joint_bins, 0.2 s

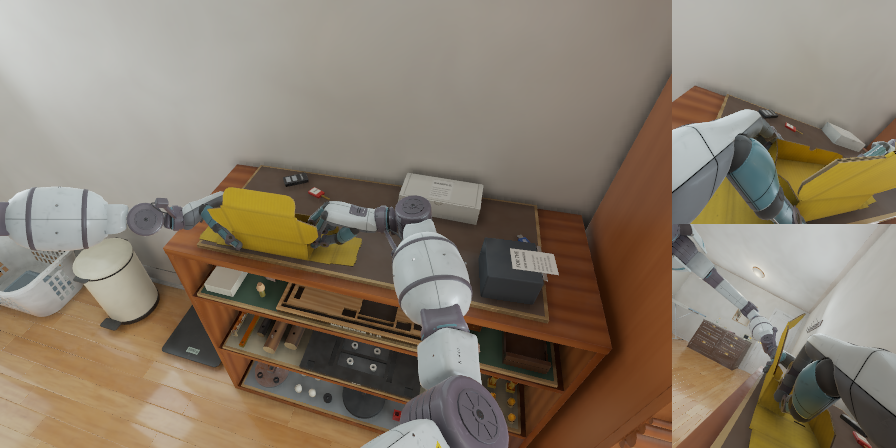R joints 87 36 -52 66 139 -78 -80, 797 -109 54, -15 68 -71, -3 72 69, 0, tips 13 46 152, 28 50 149, 9 55 86. L joints 115 53 -108 99 119 3 34, 818 86 43, 5 -88 -46, -100 -3 -6, 108, tips 19 14 151, 28 -120 156, 5 -110 155. Torso joints 389. Base. Camera 193 -401 715, 69 26 -68, 31 -95 -5

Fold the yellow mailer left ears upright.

131 131 133 122 127 124 125 1 128 128 128 128 128 128 128 128 128 129 128 127 128 129 128 127 200 128 128 128 128 128 128 128 128 128 128 128 128 128
